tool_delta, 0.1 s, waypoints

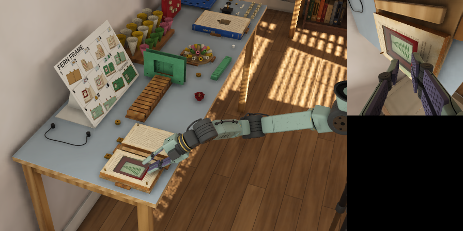R -68 1160 1143, -77 64 -2, 62 74 -25, 22. Base. Camera 1220, 1 63 77, 100 -1 0

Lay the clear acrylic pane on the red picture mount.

R501505478500500501490 B500500500
